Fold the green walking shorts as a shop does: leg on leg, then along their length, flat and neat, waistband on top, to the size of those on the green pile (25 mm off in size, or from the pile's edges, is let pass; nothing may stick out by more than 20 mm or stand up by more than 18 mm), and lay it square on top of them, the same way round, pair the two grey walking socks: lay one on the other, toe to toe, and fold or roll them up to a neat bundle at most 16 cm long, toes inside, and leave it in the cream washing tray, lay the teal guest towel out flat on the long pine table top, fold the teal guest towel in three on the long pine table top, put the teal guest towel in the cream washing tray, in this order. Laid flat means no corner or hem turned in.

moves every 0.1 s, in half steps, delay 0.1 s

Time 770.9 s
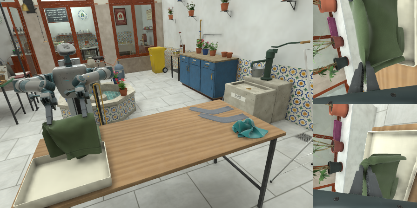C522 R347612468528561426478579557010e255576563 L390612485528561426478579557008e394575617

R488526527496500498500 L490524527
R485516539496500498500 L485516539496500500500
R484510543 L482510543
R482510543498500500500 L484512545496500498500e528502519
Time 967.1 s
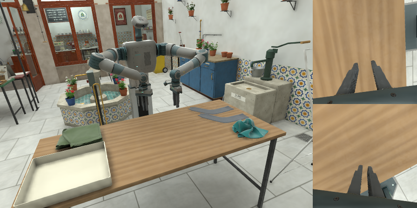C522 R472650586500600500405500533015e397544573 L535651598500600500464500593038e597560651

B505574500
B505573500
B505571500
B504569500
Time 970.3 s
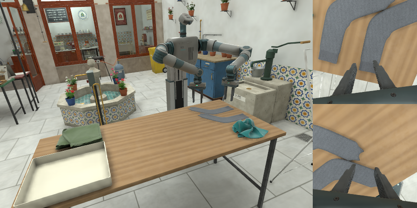C522 R579654616501600499408501540055e504548606 L647655621499600500433499574048e701564683

R507516487500510498500 L534516453500450500500
R507518487498512498500 L534514453500450500500
R509518487498512498500 L534514453500450500500
R509516487498512498500 L532514455500450502500
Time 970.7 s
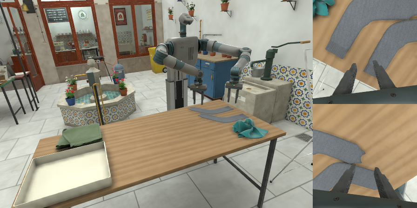C522 R581657613502600499411502546055e504550606 L653658612498600501413498549048e698567682

R509516487498512498500 L532516455500450502500e478514480
R509516489498510498500 L534514453498450502500
R509518489498510498500 L534514453498450500500
R509516487500510498500 L534512453500450500500
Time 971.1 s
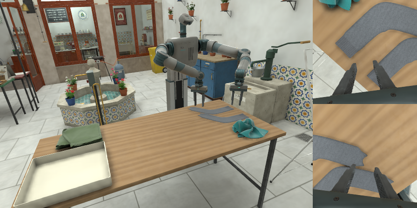C522 R582660611503600498414503551055e505553606 L658661606496600501404496527048e695569679

R509516487500512498500 L534514453500450500500
R509516487498512498500 L534516453500448502500
R509516487498512498500 L532516453500450502500
R509518489498512498500 L534516455500450502500
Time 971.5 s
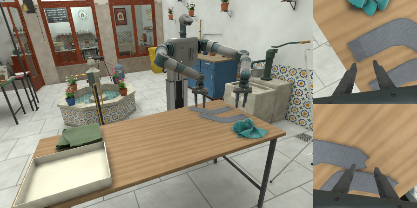C522 R583663609504600498417504556055e506555606 L664663598496600500400496500048e691572676

R507516489498510498500 L530514456500452500500
R505512490 L523508470498464500500
L512504483
R502500500500502500500
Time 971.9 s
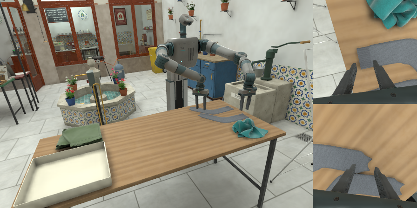C522 R585666606504600497421505562055e507558606 L669666589495600499405495470048e685575672

hold
hold
hold
R498518502 L498518502
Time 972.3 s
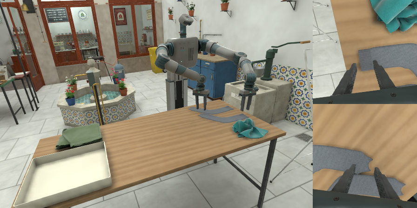C522 R585666606504600497422505562055e508558606 L670666588495600498406495467048e684575672

R498538502 L498536502
R498554502e516536503 L496554502
R500558502e518536504 L496556502
R500548502 L498546502
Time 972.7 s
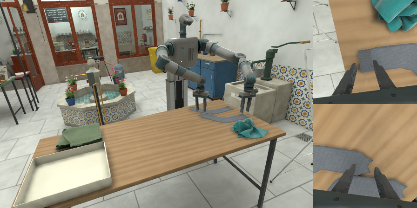C522 R585671606504600497422505562055e508561606 L670671588495600498406495467048e682578671

R500536502 L498536504
R500526502 L500524502
R500520502 L500520504
R500514502
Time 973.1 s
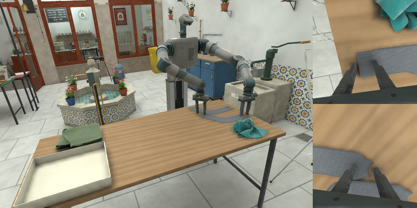C522 R585678606504600497422505562055e510565606 L669677588495600498406495467048e679582670

hold
L500500502
hold
hold
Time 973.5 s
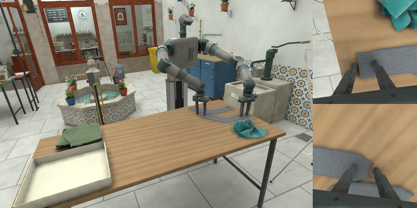C522 R585680606504600497422505562055e511566607 L670680588495600498406495467048e678583670

hold
R500502502
R500502502500500500496 L498500502500500500497
hold
R504502498498500498495 L496500502500500500496
